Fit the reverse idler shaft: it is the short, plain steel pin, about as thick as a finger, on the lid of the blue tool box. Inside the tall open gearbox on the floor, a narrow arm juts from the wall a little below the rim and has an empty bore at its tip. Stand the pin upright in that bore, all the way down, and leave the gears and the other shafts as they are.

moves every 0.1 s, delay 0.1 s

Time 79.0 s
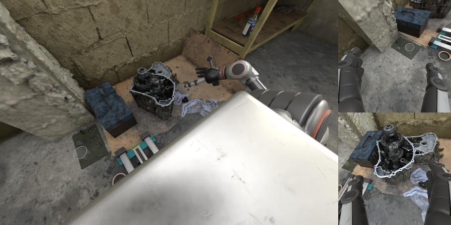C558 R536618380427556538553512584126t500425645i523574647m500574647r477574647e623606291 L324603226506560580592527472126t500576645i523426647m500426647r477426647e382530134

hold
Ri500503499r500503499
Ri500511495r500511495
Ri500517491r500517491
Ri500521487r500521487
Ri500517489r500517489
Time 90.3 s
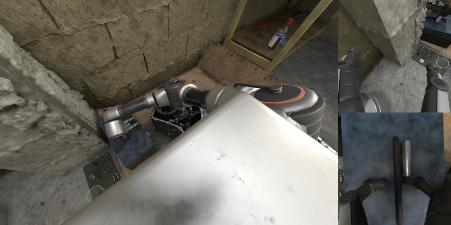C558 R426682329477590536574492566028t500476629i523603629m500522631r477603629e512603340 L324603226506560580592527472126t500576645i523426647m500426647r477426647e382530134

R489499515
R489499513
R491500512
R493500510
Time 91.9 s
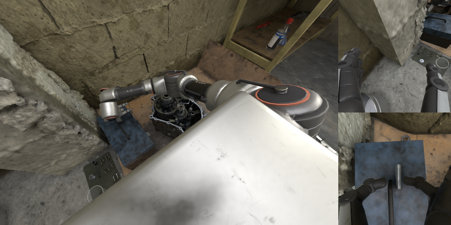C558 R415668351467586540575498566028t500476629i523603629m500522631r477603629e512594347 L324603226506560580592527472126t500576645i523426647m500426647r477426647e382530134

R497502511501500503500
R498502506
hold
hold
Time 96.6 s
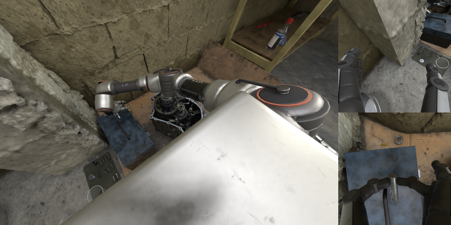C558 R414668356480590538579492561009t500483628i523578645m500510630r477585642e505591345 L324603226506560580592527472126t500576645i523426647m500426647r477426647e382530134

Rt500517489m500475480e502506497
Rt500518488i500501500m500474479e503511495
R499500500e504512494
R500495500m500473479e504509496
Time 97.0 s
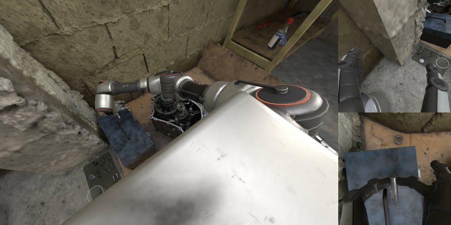C558 R414668356480590538579492561009t500484629i523578645m500510630r477586642e507595343 L324603226506560580592527472126t500576645i523426647m500426647r477426647e382530134

R501482500e504500503
R503468500500499501500
R505456500501497504500
R510450500502496506500
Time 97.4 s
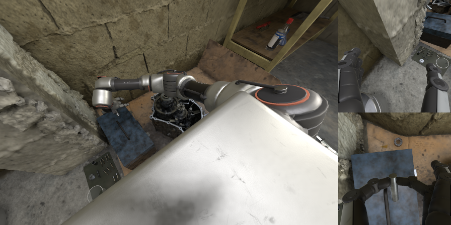C558 R415655356476589538578494563009t500484629i523578645m500510631r477587642e511593348 L325603226506560580592527472126t500576645i523426647m500426647r477426647e382530134

R516449500502494508500
R521452501502493509500
R527454501502493509500
R532457501502493509500
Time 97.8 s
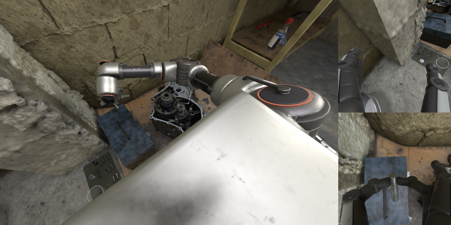C558 R424633356461584538572501570009t500484629i523578645m500510631r477587642e527586358 L324603226506560580592527472126t500576645i523426647m500426647r477426647e382530134

R537461501502493509500
R541466501502493509500
R545471501501493509500
R548475501501492509500
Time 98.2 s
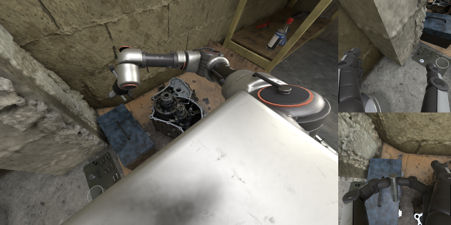C558 R439619357448577537564508576009t500484629i523578645m500510631r477587642e544582364 L324603226506560580592527472126t500576645i523426647m500426647r477426647e382530134

R550479502502492509500e573492495
R551483502502493510500e576491488
R553487502502493510500
R554490502502493509500
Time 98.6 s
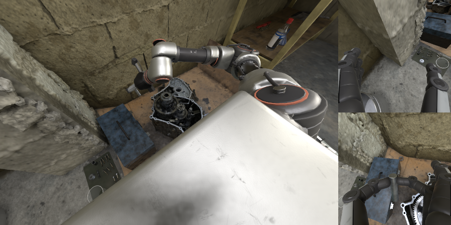C558 R464609358432566532553514584009t500484629i523578645m500510631r477587642e584574360 L324603226506560580592527473126t500576645i523426647m500426647r477426647e382530134

R554493502502492509500
R554497502502492510500
R555499502502492510500
R548500501501494509500
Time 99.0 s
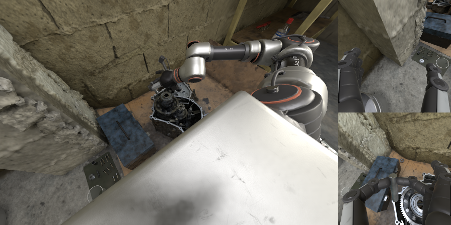C558 R487607359420554525540517590009t500484629i523578645m500510631r477587642e615556346 L324603226506560580592527473126t500576645i523426647m500426647r477426647e382530134

R530501501501496506500
R514502501
R508502501500499501500
R508502500500499502500
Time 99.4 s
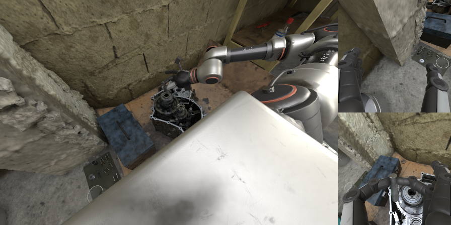C558 R496607359416550523536519591009t500484629i523578645m500510631r477587642e622548339 L324603226506560580592527472126t500576645i523426647m500426647r477426647e382530134

R508501499500498502500
R509501501500499502500
R511501505501501502500e503486496 Le500499500
R512501504e499478499
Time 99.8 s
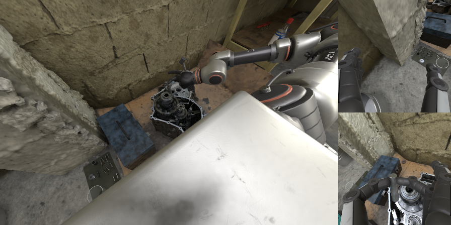C558 R500608360415547523535519592009t500484629i523578645m500510631r477587642e624544337 L324603226506560580592527472126t500576645i523426647m500426647r477426647e382530134

R509501500500499501500e494474503
R505501497500497501500e491477506
R505502497500497501500e493483504
R507500499500498502500e496486501
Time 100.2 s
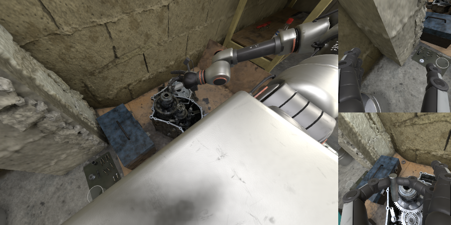C558 R503608360413545521532519593009t500484629i523578645m500510631r477587642e622536338 L325603226506560580592527472126t500576645i523426647m500426647r477426647e382530134

R515503500500498503500e494480501
R533509501501496505500e492469500
R547515502502494508500e492477500
R550520501503493510500e497494501
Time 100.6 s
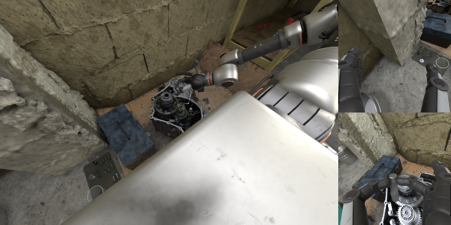C558 R516612360409537516525520595009t500484629i523578645m500510631r477587642e619524338 L325603226506560580592527472126t500576645i523426647m500426647r477426647e382530134

R547527500502494509500
R541535499501495506500
R532539498
R520539498
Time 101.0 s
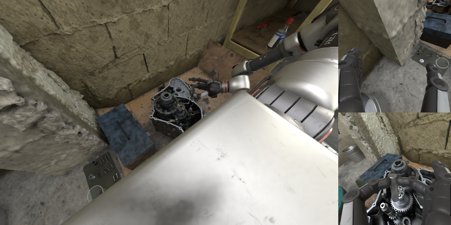C558 R534625360405528510516520597009t500484629i523578645m500510631r477587642e620533339 L324603226506560580592527472126t500576645i523426647m500426647r477426647e382530134

R510535498500500500500
R503527498
R500518499
hold
